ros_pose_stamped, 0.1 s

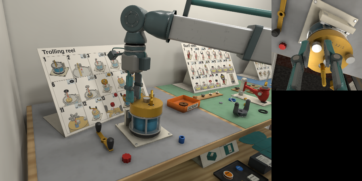R 573 -580 133, 0 0 -100, -90 -43 0, 26. Base. Camera 846 -104 336, -48 -82 -32, -87 50 3
pose: {position: {x: 0.5732, y: -0.5803, z: 0.1326}, orientation: {x: 0.845, y: -0.535, z: 0.000, w: 0.002}}
gripper: {position: 0.0263}
base: {forward: 0.0000, left: 0.0000, turn_left: 0.000}

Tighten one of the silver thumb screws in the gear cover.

pose: {position: {x: 0.5730, y: -0.5802, z: 0.1325}, orientation: {x: 0.845, y: -0.535, z: 0.000, w: 0.002}}
gripper: {position: 0.0094}
